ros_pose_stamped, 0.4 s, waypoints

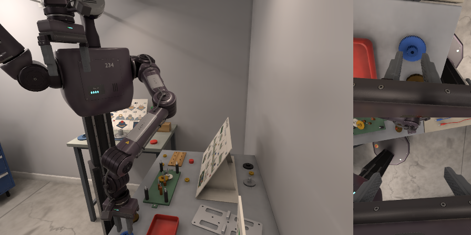R 334 -138 605, 0 0 -100, 59 -81 0, 110. L 404 -86 46, 0 0 -100, -76 -65 0, 32. Base. Camera 962 -231 622, -78 56 -30, 60 80 -5
right_pose: {position: {x: 0.3336, y: -0.1381, z: 0.6054}, orientation: {x: 0.950, y: 0.311, z: 0.000, w: 0.000}}
right_gripper: {position: 0.1100}
left_pose: {position: {x: 0.4041, y: -0.0856, z: 0.0463}, orientation: {x: -0.907, y: 0.421, z: 0.002, w: 0.002}}
left_gripper: {position: 0.0318}
base: {forward: 0.0000, left: 0.0000, turn_left: 0.000}

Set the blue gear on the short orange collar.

right_pose: {position: {x: 0.3336, y: -0.1386, z: 0.6054}, orientation: {x: 0.950, y: 0.311, z: 0.000, w: 0.001}}
left_pose: {position: {x: 0.4050, y: -0.0875, z: 0.0228}, orientation: {x: -0.907, y: 0.421, z: 0.002, w: 0.002}}
base: {forward: 0.0000, left: 0.0001, turn_left: 0.000}
